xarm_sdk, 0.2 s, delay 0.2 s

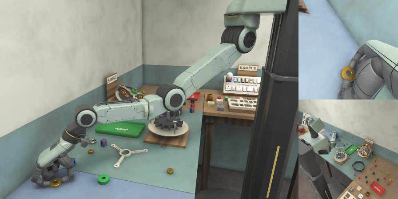R 681 545 0, -4 5 -100, 81 59 0, 19, tips 22 29 129, 23 81 130, 8 53 77, -13 50 69. Base. Camera 204 1029 512, 26 -91 -32, -96 -27 0
arm.set_servo_cartesian([680.7, 545.1, -0.2, 180.0, -3.8, 126.1])
arm.set_gripper_position(138)
arm.move_thumb(22.0, 29.2, 129.3)
arm.move_index(23.0, 81.0, 130.3)
arm.move_middle(8.2, 53.0, 76.7)
arm.move_ring(-13.5, 49.9, 68.9)
base.move(0.0, 0.0, 0.0)

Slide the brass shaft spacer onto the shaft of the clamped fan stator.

arm.set_servo_cartesian([680.9, 545.1, 29.6, 179.9, -3.9, 126.1])
arm.set_gripper_position(29)
arm.move_thumb(22.5, 37.3, 126.2)
arm.move_index(24.5, 72.1, 126.5)
arm.move_middle(8.2, 53.7, 75.8)
arm.move_ring(-13.5, 51.9, 67.0)
